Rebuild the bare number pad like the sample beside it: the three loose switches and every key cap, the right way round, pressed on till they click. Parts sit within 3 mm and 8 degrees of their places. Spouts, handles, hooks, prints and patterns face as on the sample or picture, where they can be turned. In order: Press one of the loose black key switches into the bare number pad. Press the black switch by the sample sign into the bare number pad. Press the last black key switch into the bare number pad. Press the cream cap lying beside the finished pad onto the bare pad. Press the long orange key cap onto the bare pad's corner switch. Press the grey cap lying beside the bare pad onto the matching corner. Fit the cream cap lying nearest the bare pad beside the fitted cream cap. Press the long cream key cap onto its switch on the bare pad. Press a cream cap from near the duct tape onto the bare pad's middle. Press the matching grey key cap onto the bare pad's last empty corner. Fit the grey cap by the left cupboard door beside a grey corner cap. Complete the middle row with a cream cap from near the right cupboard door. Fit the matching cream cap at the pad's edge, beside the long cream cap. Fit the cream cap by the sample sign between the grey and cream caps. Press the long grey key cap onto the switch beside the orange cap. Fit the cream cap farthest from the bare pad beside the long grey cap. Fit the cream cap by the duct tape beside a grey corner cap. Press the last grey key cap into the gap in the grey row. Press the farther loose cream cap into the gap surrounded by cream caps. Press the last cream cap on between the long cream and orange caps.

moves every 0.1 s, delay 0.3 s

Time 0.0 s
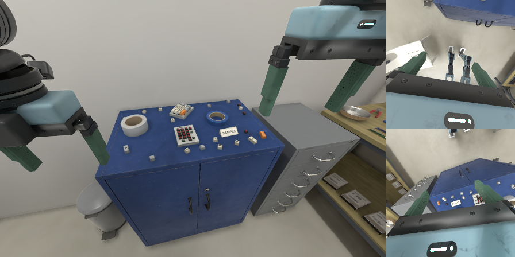C538 R543532299501600499401500489110e611502273 L444552290500600500599500511110e377512253

hold
B504499500
B515498500
B529496500
B542494500
B552492500
B558491500
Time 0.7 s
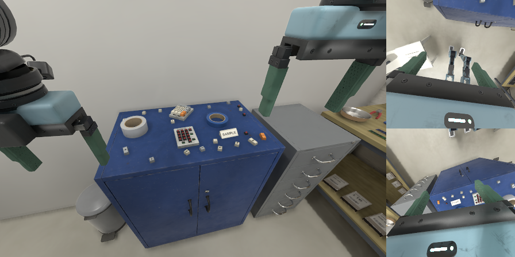C538 R543531299501600500401501489110e611502272 L444552290500600500599500511110e377512252

B559491500
B556491500
B549492500
B539494500
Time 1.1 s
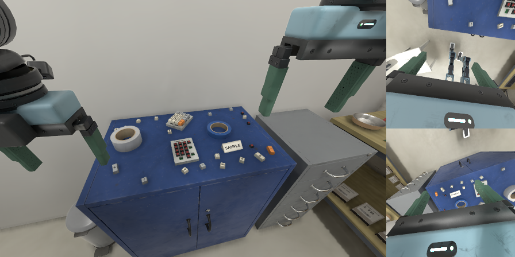C538 R543532299501600499401500490110e611502269 L444552290500600500599500511110e377512249

B526496500
B512498500
hold
hold
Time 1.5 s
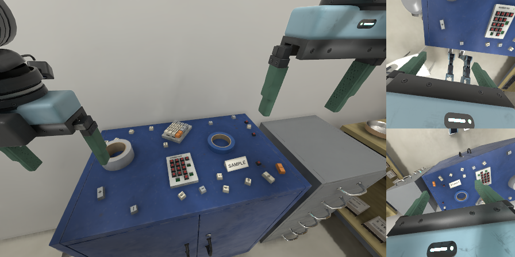C538 R543532299501600499401500490110e611502272 L444553290500600499599500511110e377512252

hold
hold
hold
hold
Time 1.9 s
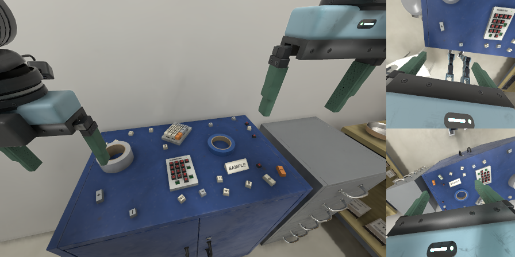C538 R543532299501600499401500489110e611502273 L444552290500600500599500511110e377512253

hold
hold
hold
R501501503500502500500
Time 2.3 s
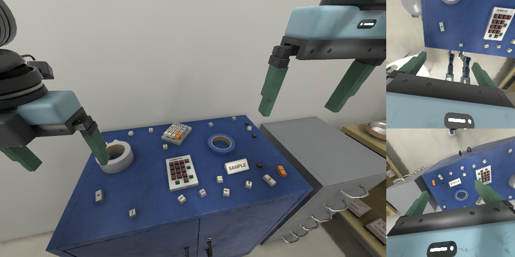C538 R543532299501600499401500489110e611502273 L444552290500600500599500511110e377512253

R503503508500505499460
R508508519500513498460
R512513531500521496460
R517519543501530495460e494503508
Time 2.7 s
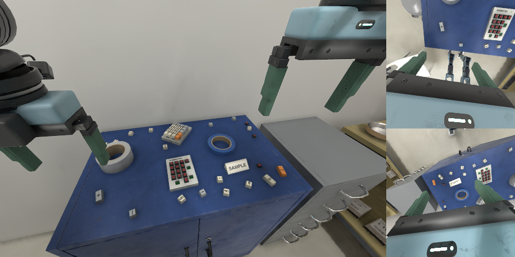C538 R544532302502600499400501495099e611502273 L444552290500600500599500511110e377512253

R519523551502535494460e492503509
R521526554504537493461e489506513
R521530554504537493500e486508516
R521532553505536494500e485509517
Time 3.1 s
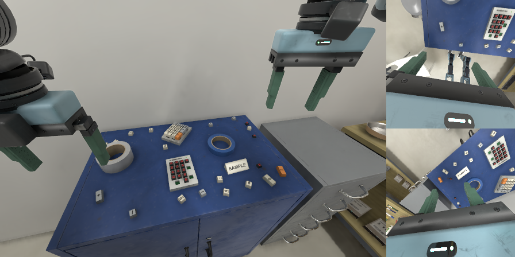C538 R551540318508600498406508534049e609504277 L444553290500600500599500511110e377512253

R520535552506535494500e483511518
R519538551507534493500e480515520
R519542550507533493500e478519521
R518546547508531494500e478522521
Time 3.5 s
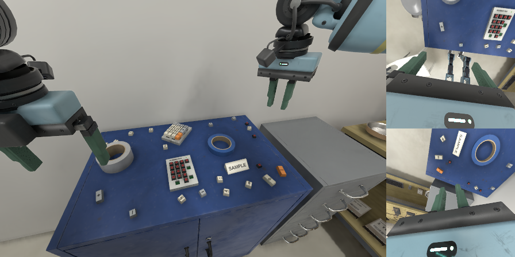C538 R560554340517599498438512578024e602508284 L444553290500600500599500511110e377512253

R516550543508529495500e476524521
R514556537507525496500
R511558530506520496500
R507555520505513497500
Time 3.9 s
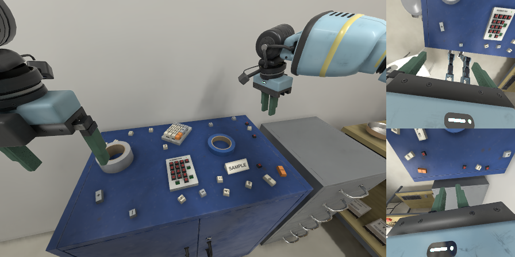C538 R568573360525597498481507598024e592517294 L444552290500600500599500511110e377512253

R503546512503507498500
R501530505
R500515502501500500500
hold
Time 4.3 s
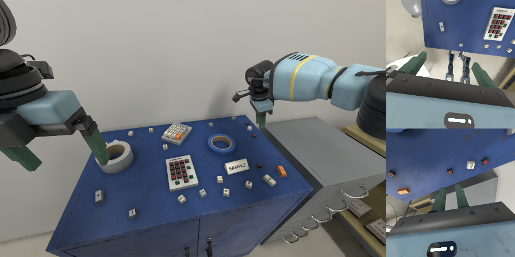C538 R571597369530595498504501600024e585531300 L444552290500600500599500511110e377512253

R500502500
hold
hold
hold
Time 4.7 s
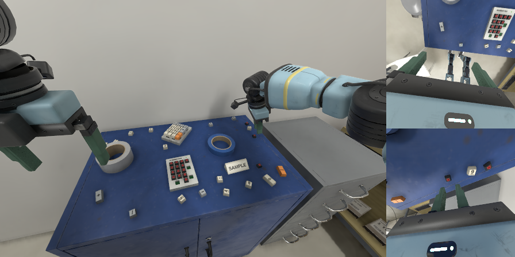C538 R571600370529596499503500600024e585533300 L444552290500600500599500511110e377512253

R500509499
R500517498500499500500
R500518498
R500511499
R500506500
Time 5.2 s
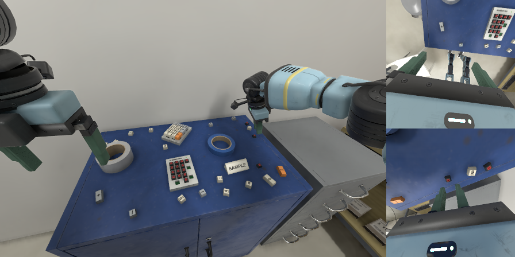C538 R571603369529596499503500600024e585534301 L444552290500600500599500511110e377512253

R500503500
hold
hold
R500500500500500500489
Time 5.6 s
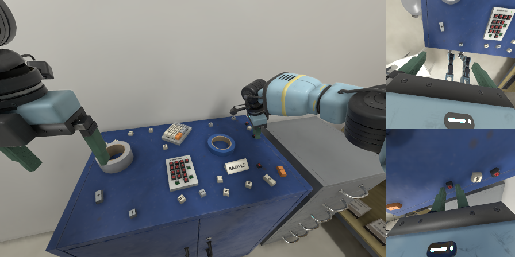C538 R571607369529596499502500600024e586536301 L444552290500600500599500511110e377512253

hold
hold
hold
hold
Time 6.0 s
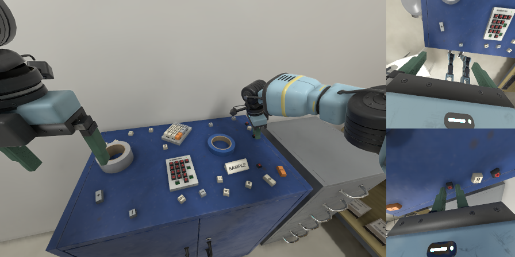C538 R571607369529596499502500600016e586536301 L444552290500600500599500511110e377512253

hold
R500496500
R498490499500499500500
R491479494
R481471486500498501500
R466469475500496501500
R454473465500495500500e500472493
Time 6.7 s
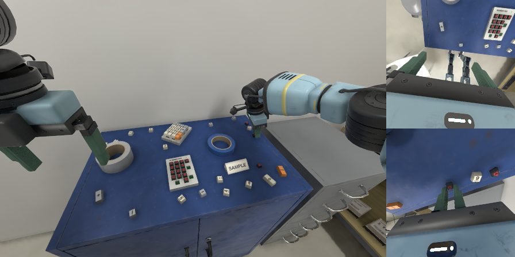C538 R571604369529596499501500600015e586533300 L444552290500600500599500511110e377512253

R446480460500494500500e493474495
R444487459500494500500
R443492458500494500500
R443496458499494500500
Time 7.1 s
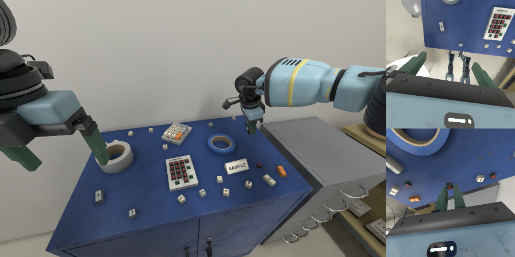C538 R552591355529596502494500600015e587522297 L444552290500600500599500511110e377512253

R443500458499494500500
R443504458499494500500e466493503
R444509459500494500500
R447514461500495500500
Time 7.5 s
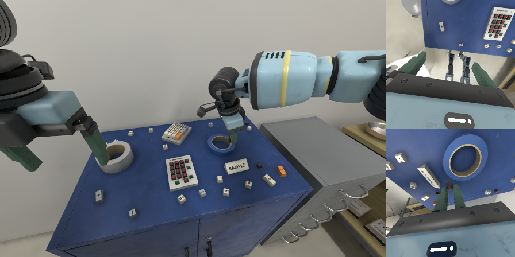C538 R527589337529596505485500599015e577518298 L444552290500600500599500511110e377512253

R456520468499496501500
R468523476499496501500
R483519488
R493512496
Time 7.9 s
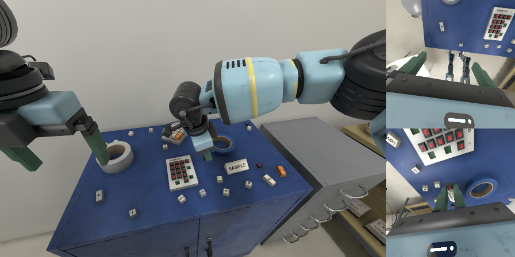C538 R505595320529596507477500597015e561518299 L444553290500600500599500511110e378512253

R499505500
R500502500500500500500
R501500500
hold
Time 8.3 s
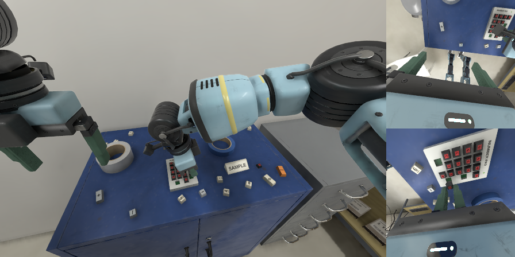C538 R500600317528596507475500597015e557521300 L444553290500600500599500511110e377512253

hold
R500500500
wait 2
R500504500
R501508499500501499500
R501507500
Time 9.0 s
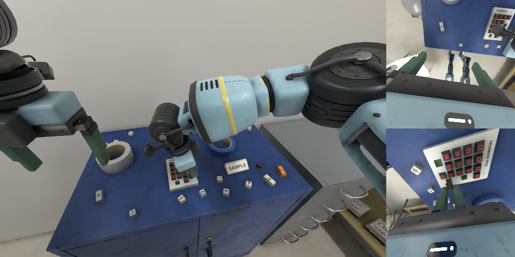C538 R500600317528596507475500597015e557521300 L444553290500600500599500511110e377512253

R500504500
R500504500
R500505500500500500504
R500504500
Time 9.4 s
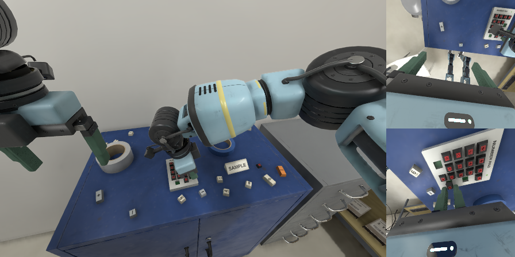C538 R501603317529595507476500597015e556523301 L444553290500600500599500511110e377512253

R500501500
R500495500
R500490500500500500489
R500492500e500491497
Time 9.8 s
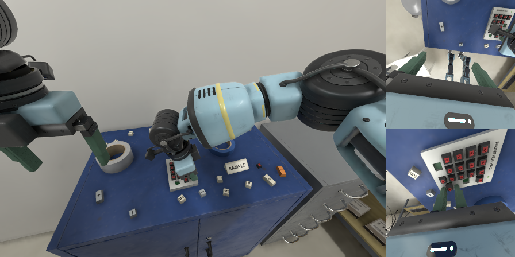C538 R501604317529595507476500597019e556524301 L444553290500600500599500511110e377512253

Re499494498
hold
hold
R500504500
